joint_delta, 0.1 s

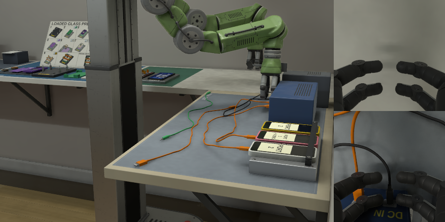R joints -30 24 3 75 124 133 69, 499 12 886, 0 -14 -99, -1 99 -14, 18, tips 19 -17 130, 18 17 131, -18 17 131, -18 -17 131. L joints 41 -27 71 56 136 125 6, 365 441 919, 0 0 -100, -1 100 0, 18, tips 18 16 130, 18 -17 130, -18 -17 130, -18 17 130. Torso joints 813. Base. Camera 714 -1482 1251, -37 89 -26, 93 38 -2

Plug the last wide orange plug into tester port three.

R502435543580470582447499t500500500i500500500m500500500r500500500 L500498501502500500499499t500500500i500500500m500500500r500500500
